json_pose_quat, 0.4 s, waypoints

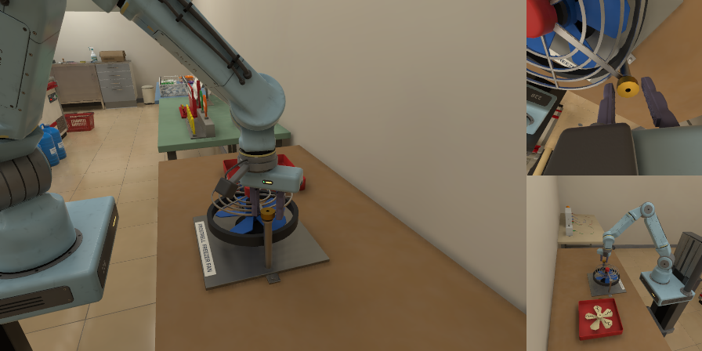R 494 -157 140, 0 0 -100, 81 -59 0, 35. Base. Camera 356 -621 429, 28 87 -41, 95 -31 -2
{"arm": {"position": [0.494, -0.157, 0.140], "rotation": [0.001, -0.893, -0.451, 0.000], "gripper": 0.035}, "base": [0.000, 0.000, 0.000]}

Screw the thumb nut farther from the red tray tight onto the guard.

{"arm": {"position": [0.492, -0.171, 0.140], "rotation": [0.000, -0.618, -0.786, -0.002]}}
